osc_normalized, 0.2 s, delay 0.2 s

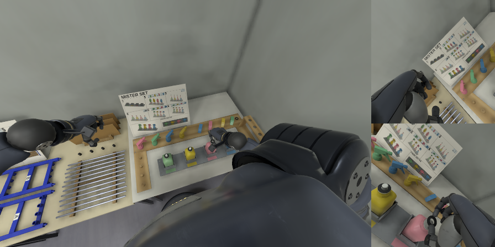R 311 -341 155, 0 0 -100, 99 -17 0, 10, tips 17 29 107, 18 63 108, 7 45 62, -10 43 56, -22 42 51. L 499 120 373, 0 0 -100, -88 48 0, 24, tips 16 -20 106, 17 -74 107, 6 -44 74, -10 -40 66, -21 -39 59. Base. Head -31 56. Camera 110 -37 829, 48 -29 -83, -52 -85 0

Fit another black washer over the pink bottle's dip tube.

[-0.001, -0.001, -0.050, 0.000, 0.000, 0.000, 1.00, 0.000, 0.000, 0.000, 0.000, 0.000, 0.000, 0.000, 0.000, 0.000, 0.000, 0.000, 0.000, 0.000, 0.000, 0.000, 0.000, 0.000, 0.000, 0.000, 0.000, 0.000, 0.50, 0.000, 0.000, 0.000, 0.000, 0.000, 0.000, 0.000, 0.000, 0.000, 0.000, 0.000, 0.000, 0.000, 0.000, 0.000, 0.000, 0.000, 0.000, 0.000, 0.000]
